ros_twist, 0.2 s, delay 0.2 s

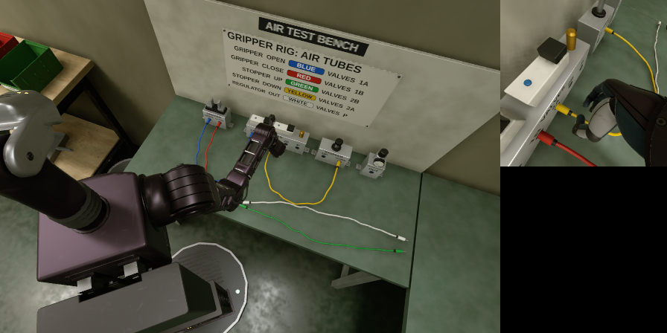R 368 -512 63, 51 7 -86, -59 -70 -41, 8, tips 15 25 90, 15 54 91, 5 37 62, -9 34 56, -18 33 49. Base. Camera -177 -215 1046, 44 -16 -89, -32 -95 1

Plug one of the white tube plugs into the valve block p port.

twist: {linear: {x: -0.100, y: 0.067, z: 0.077}, angular: {x: 0.00, y: 0.00, z: 0.00}}
gripper: {position: 0.008}
thumb: {thumb_x: 0.000, thumb_y: 0.000, thumb_z: 0.000}
index: {index_x: 0.000, index_y: 0.000, index_z: 0.000}
middle: {middle_x: 0.000, middle_y: 0.000, middle_z: 0.000}
ring: {ring_x: 0.000, ring_y: 0.000, ring_z: 0.000}
little: {little_x: 0.000, little_y: 0.000, little_z: 0.000}
cmd_vel: {linear: {x: 0.000, y: 0.000}, angular: {z: 0.00}}
